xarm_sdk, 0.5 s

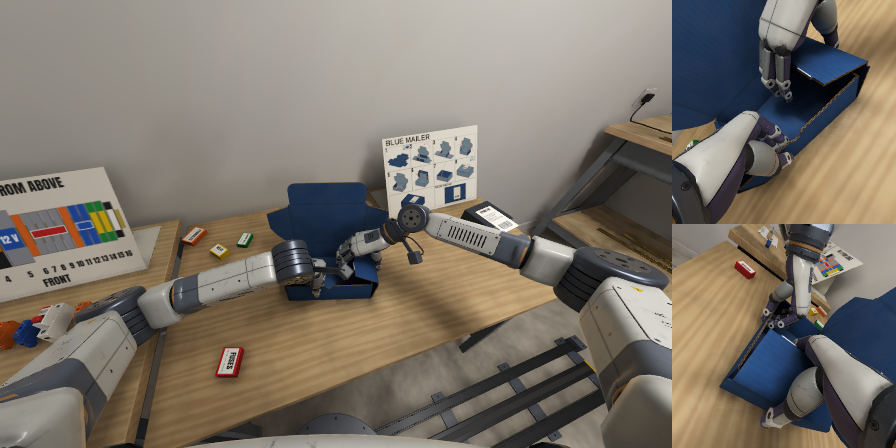R 509 -67 60, 0 12 -99, -2 99 12, 95, tips 15 -11 123, 21 99 125, 4 99 125, -13 99 122, -28 105 102. L 436 50 47, -23 0 -97, -96 17 22, 0, tips 15 -42 124, 21 -55 125, 4 -52 124, -13 -49 121, -27 -51 110. Base. Head 0 45. Camera 130 -1 616, 71 0 -71, 0 -100 0
right.set_servo_cartesian([508.9, -66.9, 59.9, 172.8, 0.3, -179.0])
right.set_gripper_position(839)
right.move_thumb(15.3, -10.8, 122.9)
right.move_index(21.3, 99.2, 125.1)
right.move_middle(4.2, 98.7, 125.0)
right.move_ring(-12.9, 99.4, 122.0)
right.move_little(-28.4, 104.6, 102.1)
left.set_servo_cartesian([436.0, 50.3, 46.9, 167.1, -2.3, -99.3])
left.set_gripper_position(0)
left.move_thumb(15.5, -41.7, 124.1)
left.move_index(21.0, -54.8, 125.3)
left.move_middle(4.0, -52.3, 124.4)
left.move_ring(-12.6, -48.7, 120.7)
left.move_little(-27.3, -51.2, 109.6)
base.move(0.0, 0.0, 0.0)
head.move(-0.1, 45.0)

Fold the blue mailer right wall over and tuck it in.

right.set_servo_cartesian([512.1, -66.9, 80.0, 154.1, 0.5, -181.6])
right.set_gripper_position(683)
right.move_thumb(15.1, -2.1, 125.3)
right.move_index(21.1, 99.7, 124.9)
right.move_middle(4.3, 98.1, 125.2)
right.move_ring(-12.9, 99.6, 122.0)
right.move_little(-28.3, 104.3, 102.6)
left.set_servo_cartesian([435.1, 53.2, 40.0, 166.3, -2.1, -99.3])
left.move_thumb(14.8, -78.9, 103.0)
left.move_index(19.0, -30.9, 113.2)
left.move_middle(4.4, -46.5, 122.0)
left.move_ring(-12.1, -46.3, 119.6)
left.move_little(-27.2, -51.2, 109.6)
base.move(0.0, 0.1, 0.0)
